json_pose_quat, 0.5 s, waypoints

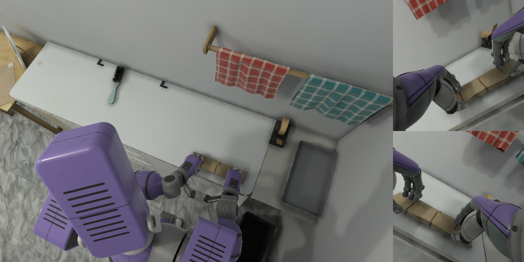R 358 -155 849, 22 14 -97, 98 -1 22, 21, tips 15 28 124, 22 63 128, 4 66 125, -13 67 122. L 354 -15 845, 21 -14 -97, -98 2 -22, 27, tips 15 -26 124, 21 -68 126, 4 -69 125, -12 -68 123. Base. Camera 144 -190 1965, 30 21 -93, 39 -92 -8
{"right": {"position": [0.358, -0.155, 0.849], "rotation": [0.029, 0.699, 0.703, 0.125], "gripper": 0.021, "thumb": [0.015, 0.028, 0.124], "index": [0.022, 0.063, 0.128], "middle": [0.004, 0.066, 0.125], "ring": [-0.013, 0.067, 0.122]}, "left": {"position": [0.354, -0.015, 0.845], "rotation": [0.027, -0.690, 0.712, -0.126], "gripper": 0.027, "thumb": [0.015, -0.026, 0.124], "index": [0.021, -0.068, 0.126], "middle": [0.004, -0.069, 0.125], "ring": [-0.012, -0.068, 0.123]}, "base": [0.000, 0.000, 0.000]}

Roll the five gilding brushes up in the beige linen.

{"right": {"position": [0.354, -0.155, 0.859], "rotation": [-0.009, 0.705, 0.703, 0.091], "gripper": 0.038, "thumb": [0.015, 0.020, 0.124], "index": [0.021, 0.073, 0.125], "middle": [0.004, 0.073, 0.125], "ring": [-0.013, 0.073, 0.122]}, "left": {"position": [0.353, -0.015, 0.857], "rotation": [-0.010, -0.697, 0.711, -0.089], "gripper": 0.037, "thumb": [0.015, -0.021, 0.124], "index": [0.021, -0.073, 0.126], "middle": [0.004, -0.072, 0.125], "ring": [-0.013, -0.074, 0.122]}}
